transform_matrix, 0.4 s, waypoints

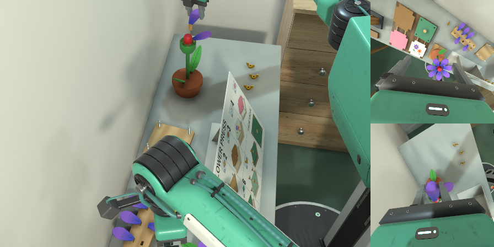R 427 -612 315, -16 -19 -97, -83 56 2, 34. L 600 241 463, 0 0 -100, 0 -100 0, 110. Base. Camera 614 553 1143, -8 -63 -77, -99 13 0
right matrix: -0.541 -0.826 -0.156 0.427 -0.804 0.563 -0.193 -0.612 0.247 0.021 -0.969 0.315; gripper: 0.034
left matrix: 1.000 0.000 -0.002 0.600 0.000 -1.000 0.001 0.241 -0.002 -0.001 -1.000 0.463; gripper: 0.110
base: 0.000 0.000 0.000

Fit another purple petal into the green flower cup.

right matrix: -0.539 -0.828 -0.154 0.428 -0.805 0.560 -0.196 -0.611 0.249 0.018 -0.968 0.311; gripper: 0.024
left matrix: 1.000 0.000 -0.003 0.600 0.000 -1.000 0.000 0.241 -0.003 0.000 -1.000 0.463
